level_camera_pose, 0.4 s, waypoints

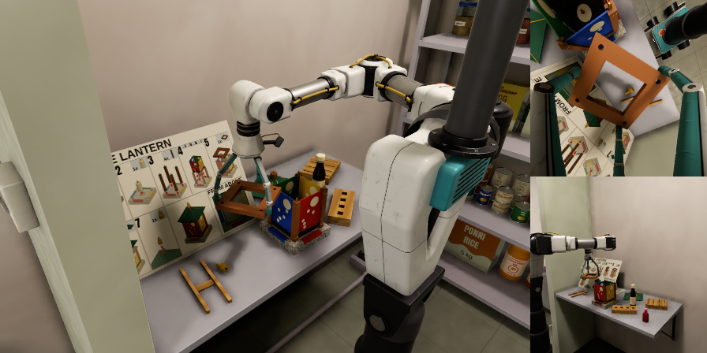R -43 587 889, -2 100 3, -34 2 -94, 162, tips 0 -85 201, 76 45 200, -76 45 200. Base. Camera 808, 0 50 86, 100 -1 0
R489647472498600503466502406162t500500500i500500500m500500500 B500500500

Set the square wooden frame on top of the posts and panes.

R507645486499600504437502422147t500509502i477490504m523492505
